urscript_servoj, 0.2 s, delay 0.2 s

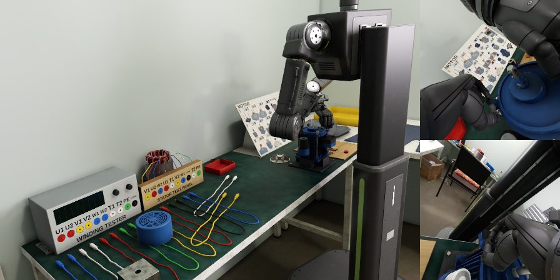R joints 66 38 -115 114 102 -62 -98, 217 -104 169, -10 3 -99, -96 28 11, 4, tips 14 27 90, 15 51 92, 6 36 62, -9 34 55, -18 33 50. L joints -5 25 -61 127 -26 -74 52, 292 13 168, 10 -2 -99, -96 26 -11, 5, tips 15 -27 90, 15 -51 92, 6 -37 62, -8 -34 55, -18 -33 50. Torso joints 870. Base. Camera -779 1151 627, 81 -50 -29, -55 -83 -8
servoj([1.1518, 0.6643, -2.0007, 1.9900, 1.7751, -1.0817, -1.7088]) # right
rq_move(242) # right
set_thumb([0.014, 0.027, 0.090]) # right
set_index([0.015, 0.051, 0.092]) # right
set_middle([0.006, 0.036, 0.062]) # right
set_ring([-0.009, 0.034, 0.055]) # right
set_little([-0.018, 0.033, 0.050]) # right
servoj([-0.0871, 0.4414, -1.0732, 2.2126, -0.4560, -1.2966, 0.9059]) # left
rq_move(240) # left
set_thumb([0.015, -0.027, 0.090]) # left
set_index([0.015, -0.051, 0.092]) # left
set_middle([0.006, -0.037, 0.062]) # left
set_ring([-0.008, -0.034, 0.055]) # left
set_little([-0.018, -0.033, 0.050]) # left
set_torso([0.870])
set_base([0.000, 0.000, 0.0000])

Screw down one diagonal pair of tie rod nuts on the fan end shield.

servoj([1.1194, 0.7758, -1.9794, 2.0411, 1.7515, -0.9308, -1.5566]) # right
rq_move(255) # right
set_thumb([0.016, 0.039, 0.085]) # right
set_index([0.017, 0.038, 0.085]) # right
set_middle([0.006, 0.036, 0.057]) # right
set_ring([-0.009, 0.034, 0.051]) # right
set_little([-0.017, 0.033, 0.047]) # right
servoj([-0.0315, 0.5402, -1.0599, 2.2385, -0.2326, -1.1363, 0.6928]) # left
rq_move(255) # left
set_thumb([0.016, -0.035, 0.086]) # left
set_index([0.017, -0.040, 0.086]) # left
set_middle([0.006, -0.037, 0.057]) # left
set_ring([-0.008, -0.034, 0.051]) # left
set_little([-0.017, -0.033, 0.047]) # left
set_base([0.000, 0.000, 0.0001])
